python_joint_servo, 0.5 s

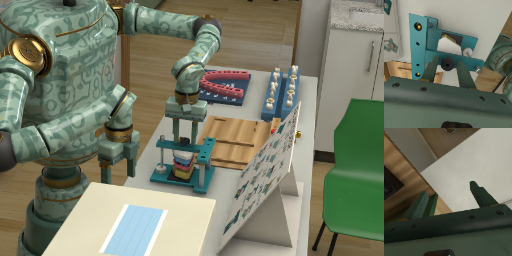R joints 52 61 -43 125 128 -136 -68, 382 -299 150, 1 0 -100, 13 99 0, 90. L joints 95 15 -97 99 119 -100 35, 424 13 134, 0 0 -100, -98 -18 0, 40. Torso joints 363. Base. Camera 1062 -1510 974, -34 83 -44, 92 40 4
right.servo_j([0.909, 1.063, -0.749, 2.179, 2.234, -2.371, -1.190])
right.gripper.move(0.090)
left.servo_j([1.662, 0.265, -1.685, 1.730, 2.083, -1.751, 0.614])
left.gripper.move(0.040)
torso.move(0.363)
base.move(0.000, 0.000, 0.000)

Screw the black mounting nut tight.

right.servo_j([0.910, 1.064, -0.749, 2.180, 2.235, -2.372, -1.189])
left.servo_j([1.815, 0.233, -1.862, 1.731, 2.123, -1.543, 1.698])
